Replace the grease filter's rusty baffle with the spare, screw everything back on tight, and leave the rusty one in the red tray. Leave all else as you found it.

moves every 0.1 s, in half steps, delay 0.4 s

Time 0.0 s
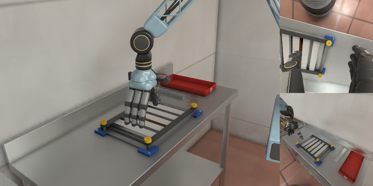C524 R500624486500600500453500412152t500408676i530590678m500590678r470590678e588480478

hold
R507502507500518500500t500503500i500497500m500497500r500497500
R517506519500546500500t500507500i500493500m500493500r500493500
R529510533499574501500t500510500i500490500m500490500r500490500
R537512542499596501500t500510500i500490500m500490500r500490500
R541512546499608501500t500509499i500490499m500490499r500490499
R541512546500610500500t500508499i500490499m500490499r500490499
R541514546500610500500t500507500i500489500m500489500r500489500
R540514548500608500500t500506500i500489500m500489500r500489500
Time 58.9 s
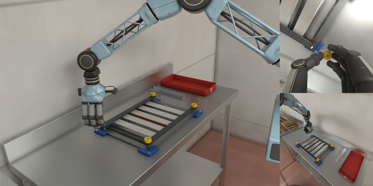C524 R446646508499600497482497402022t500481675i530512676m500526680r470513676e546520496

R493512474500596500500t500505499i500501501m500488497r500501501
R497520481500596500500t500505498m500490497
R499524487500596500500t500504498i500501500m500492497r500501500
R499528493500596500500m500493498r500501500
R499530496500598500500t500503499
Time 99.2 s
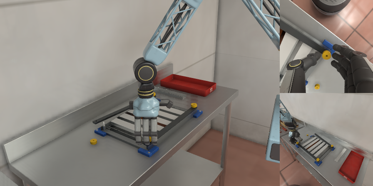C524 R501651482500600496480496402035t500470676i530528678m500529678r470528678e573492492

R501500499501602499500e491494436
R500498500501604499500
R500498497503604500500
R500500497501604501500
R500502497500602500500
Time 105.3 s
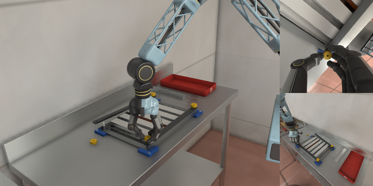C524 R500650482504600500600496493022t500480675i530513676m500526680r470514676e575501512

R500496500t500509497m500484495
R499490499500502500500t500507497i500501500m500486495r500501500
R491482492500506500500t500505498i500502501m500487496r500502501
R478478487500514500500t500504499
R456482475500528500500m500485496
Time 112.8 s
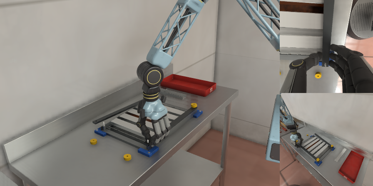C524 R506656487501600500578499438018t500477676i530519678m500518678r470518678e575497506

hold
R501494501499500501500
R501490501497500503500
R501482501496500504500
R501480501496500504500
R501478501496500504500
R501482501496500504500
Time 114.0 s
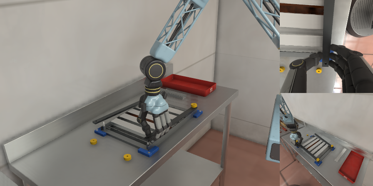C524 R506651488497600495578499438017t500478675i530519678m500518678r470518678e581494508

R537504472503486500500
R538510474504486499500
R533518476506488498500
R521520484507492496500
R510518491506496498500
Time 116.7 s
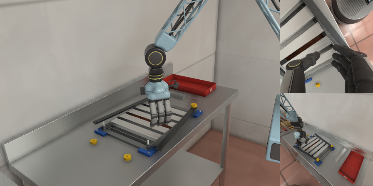C524 R511644509501600499517499401039t500467676i530529678m500530678r470530678e587488504

R490512552503542500500
R494512529501526501500
R498510510501514501500
R501508504501506501500
hold
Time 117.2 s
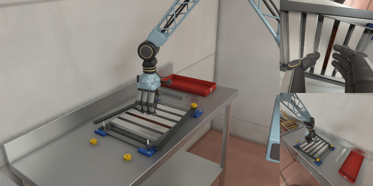C524 R506645534501600499449499414039t500467676i530530678m500530678r470530678e582493509

hold
R500500500500500500500
R499500499
hold
hold
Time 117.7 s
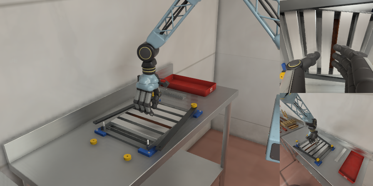C524 R505648539500600500438500422039t500467676i530530678m500530678r470530678e580495510

hold
R501518499
R501536499
R500544500
R500540500
R501532499
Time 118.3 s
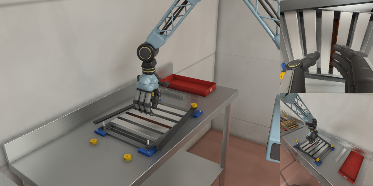C524 R505648539500600500437500422039t500467676i530530678m500530678r470530678e580495510

R500524500
hold
R500514500r500502501
Ri500503500m500503500r500503501
Ri500504501m500504501
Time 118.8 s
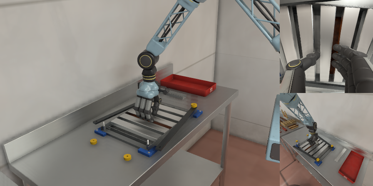C524 R505656538500600500438500422037t500468676i530529678m500529678r470529678e576500512

Ri500502501m500502501r500501501
Rt500504499i500499500m500499500r500499500
hold
R501512499i500499500
R501510499
R501508499
R501506499
R501504499
R501502499
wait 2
R500496500t500502500
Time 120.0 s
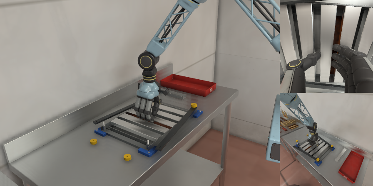C524 R505657539499600500438499422034t500470675i530528677m500528677r470528677e576500513

R500488500t500501500i500499500m500499500
R500484500t500499500i500501500m500501500r500501500
R501486499t500498500
R500498500t500496500i500503500m500503500r500503500
R500508500i500503500m500503500r500503500
R500516500
R500520500t500499501m500502501
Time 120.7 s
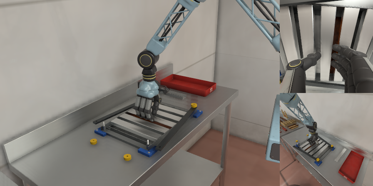C524 R505655538500600500438500422033t500471675i530527678m500528677r470528677e577499512

R500518500
R500518500t500498501i500502501r500502501
Rt500496501
R501516499t500495501i500504501m500504501r500504501
Rt500494502i500505502m500505502r500504502
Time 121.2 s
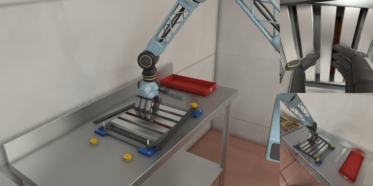C524 R505656538500600500438500422038t500468675i530530677m500530677r470530677e576500512

Rr500505502
Rt500496501i500502501m500503501r500502501
Rt500497501i500497501m500502501r500497501
Rt500498501i500501501r500496501
Rt500505499i500498500m500498500r500498500
Rt500520493i500491497m500490497r500491497
Rt500533486i500484495m500483495r500484494
Rt500537483i500481494m500481494r500481494
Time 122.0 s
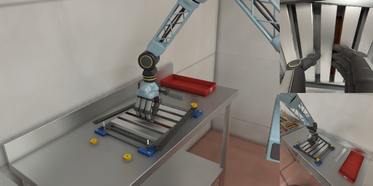C524 R505657539499600499438499422035t500470675i530528678m500528678r470528678e576500513

Rm500481494r500481494
R500516497500500497500t500529488i500483495m500483495r500484495
R501518499t500524490m500488497
R503516500t500525489
R503514500
R503512500t500526488m500487497r500488497
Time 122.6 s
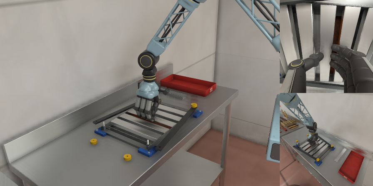C524 R505656538499600500438499422018t500479672i530522676m500521675r470521675e576500512

Rt500527487i500487496m500487496r500487496
hold
Rt500528486m500486496
hold
R501512499t500529485i500486495m500485495r500486495
R501510499
R501508499
R501504499
R501496499
R501478499
R499458496
R488440481
R475436460
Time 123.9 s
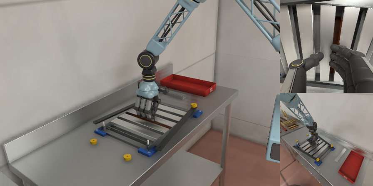C524 R505656538500600500438500422017t500480673i530521676m500521676r470521676e576500512

R455450431
R440472406
R431490392
R432496390
R432498390
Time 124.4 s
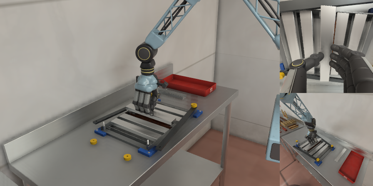C524 R503646535500600500437500422017t500481673i530521676m500521677r470521676e580494507

R432500390
R429500389
R431500390
R432500390
R433500394
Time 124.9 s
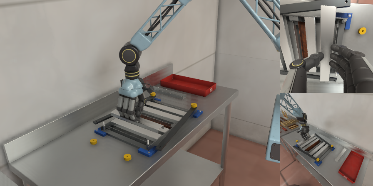C524 R486642508501600500437500422017t500481673i530521676m500521677r470521676e571495495

R437502398
R442506407
R451520421e459532454
R460534437e461536462
R477548462
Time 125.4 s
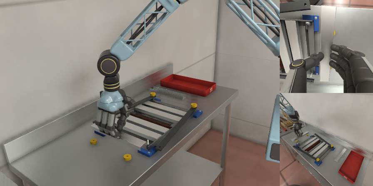C524 R468642480501600500437501422017t500481673i530521676m500521677r470521676e558501483

R490554485
R500550500
R503542500
R501530499
R500520500
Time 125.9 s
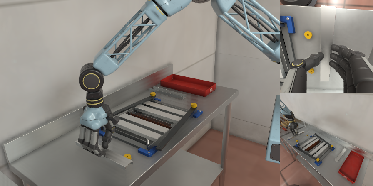C524 R456649461501600500438501422017t500481673i530521676m500521677r470521676e548510473

R500510500
R501502501
hold
hold
Rt500525487i500487495m500487495r500487495
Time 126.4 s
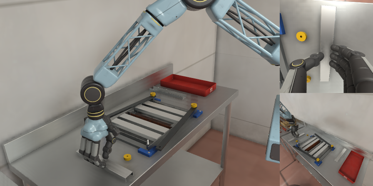C524 R456659461501600500438500422017t500481673i530521676m500521677r470521676e543515473

Rt500511495i500495498m500495498r500496498
R501498501t500494502i500505501m500505501r500505501
R501494501t500487503i500509502m500509502r500509502
R500476500t500485503i500510502m500510502r500510502
R501456501t500489502i500506501m500506501r500506501
R509436516t500496501i500502500m500502500r500502500
R522430537
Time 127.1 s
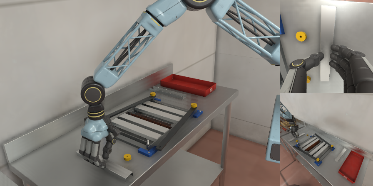C524 R456659461500600499438500422017t500481673i530522676m500522677r470522676e544515473

R541448570
R558472596
R567492614
R569496617
R571500616
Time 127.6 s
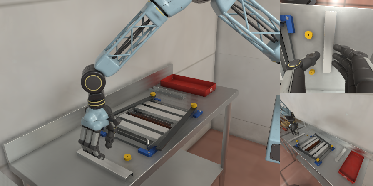C524 R458648465500600500437500422039t500468676i530530678m500530678r470530678e550508475

R570500615
R570500615
R567500612
R561502601
R551504588
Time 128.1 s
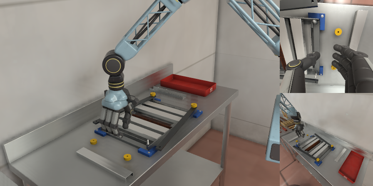C524 R475644492500600500438500422039t500468676i530530678m500530678r470530678e562499488

R541506570
R534510553
R521514532
R509514516
R502508506
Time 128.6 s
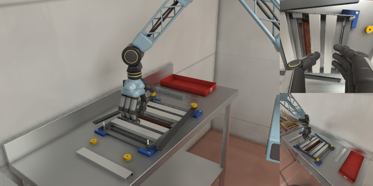C524 R491644519500600499438500422039t500468676i530530678m500530678r470530678e573496500

R501504501
hold
hold
hold
R500516500
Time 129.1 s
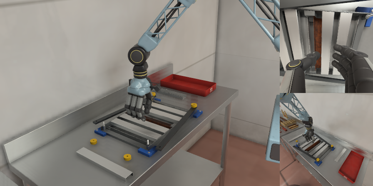C524 R496647527500600500438500422039t500468676i530530678m500530678r470530678e575497504

R500534500
R500546500
R500542500
R500532500
R500524500
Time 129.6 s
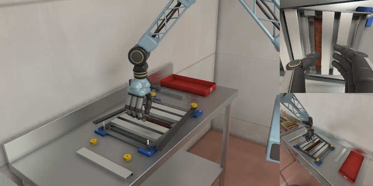C524 R496648527500600500438500422039t500468676i530530678m500530678r470530678e574497505

hold
Rr500502501
R500510497i500502501
Rm500503501r500503502
Rt500507498i500499500m500499500r500499500
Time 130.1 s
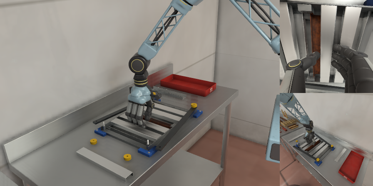C524 R496657527500600500437500422037t500468676i530529677m500528678r470528677e570501507

Rt500522493i500491498m500491498r500491498
Rt500535485i500484495m500483495r500484495
Rt500538482i500481494m500481494r500481494
Ri500481494m500480494r500480494
hold
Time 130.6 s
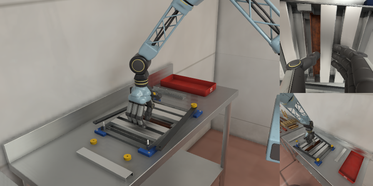C524 R496657527499600499437499422035t500469676i530528677m500528677r470528677e570502507

Rt500526488i500486496r500485495
R503516500t500527488
R503512500
Rt500528486i500487496r500487496
R501510499
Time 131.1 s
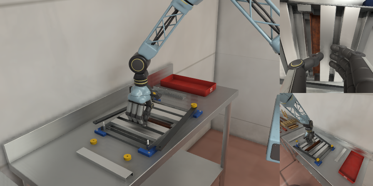C524 R496656527500600500438500422018t500479672i530521675m500521675r470520675e570501507

R501508499
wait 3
R501504499
R501500499
R501492499
R501474499
R497454497
R484440479
R466438458
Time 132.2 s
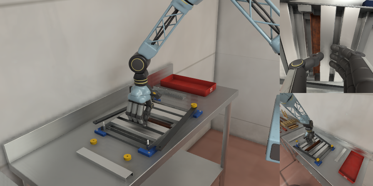C524 R496656527500600500438500422017t500480673i530521676m500521676r470521676e570501506

R442454429
R426474408
R417492394
R416498393
R417500394
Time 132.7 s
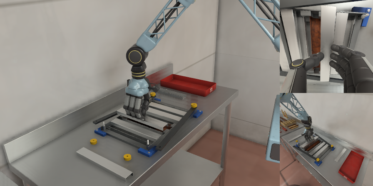C524 R493645523500600500437500422017t500481672i530522676m500522677r470522676e574496502

R416498396
R416500396
R416498396
R418500396
R418500396
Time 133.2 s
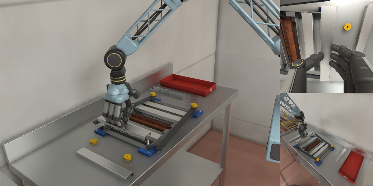C524 R472642497501600500437500422017t500481672i530522676m500522677r470522676e562501490

R422502400
R428506409
R437516423
R449530436
R467546460
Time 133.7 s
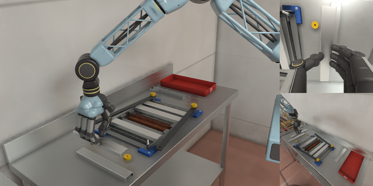C524 R450642470501600500438501422017t500481672i530522676m500522677r470522676e547512478

R486556481
R497554497
R501544499
R500532500
R501520501
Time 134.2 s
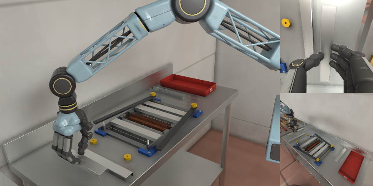C524 R435648452501600500438501422017t500481672i530522676m500522677r470522676e536525467

R501510501
hold
hold
Rt500524488i500487495m500486495r500487495
R500500500t500511496i500495498m500494498r500495498
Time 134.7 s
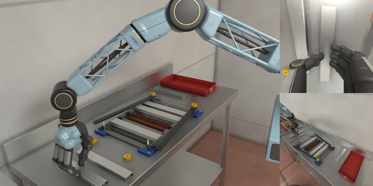C524 R435659451501600500438500422017t500481672i530522676m500522677r470522676e533531467

R500498500t500494502i500504501m500504501r500504501
R500494500t500488504i500507502m500507502r500507502
R500476500t500486504i500508502m500508502r500508502
R503456503t500490502i500505501r500505501
R513436515t500496500m500502500
R526430533t500499500
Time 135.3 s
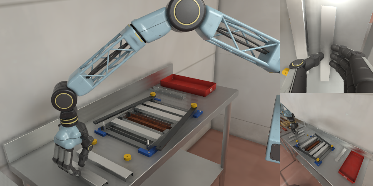C524 R435659451501600500438500422019t500480673i530523676m500522677r470523677e533531467

R550448562
R571472589
R583492606
R584496607
R586500606
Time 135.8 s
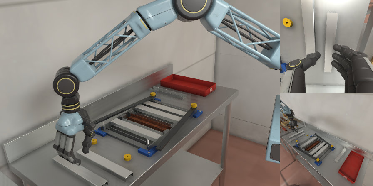C524 R438646456500600500438500422037t500469676i530529678m500529678r470529678e538523469

R586500606
R584500607
R583498606
R583498606
R584500604
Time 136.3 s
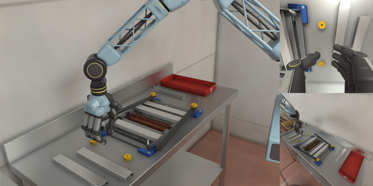C524 R460644482500600500438500422037t500469676i530529678m500529678r470529678e552508482

R584500604
R582500601
R574500592
R563504580
R549506564
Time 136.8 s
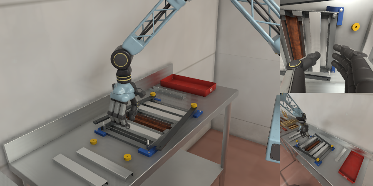C524 R482644509500600500438500422037t500469676i530529678m500529678r470529678e566499495

R540510548
R524514530
R512514513
R504510504
R501504501
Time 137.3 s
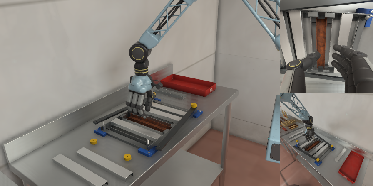C524 R498645529500600499438500422037t500469676i530529678m500529678r470529678e577495505

hold
hold
R500518500t500502500i500498500m500498500r500498500
R500536500t500501500i500499500m500499500r500499500
R500544500500502500500t500510497i500495499m500495499r500495499
R500540500t500501500i500499500m500499500r500499500
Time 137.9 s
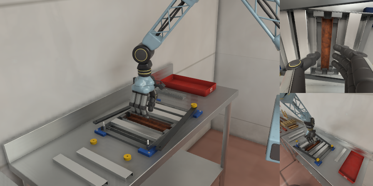C524 R501647532500600500438500422037t500469676i530529678m500529678r470529678e578496507

R501532499t500504499i500498499m500498499r500498499
R501524499t500515495i500491498m500491498r500491498
R500512500t500499500i500500501m500499500r500499500
Rt500504499i500498500m500498500r500498500
Rt500493503i500503501m500503501r500503501
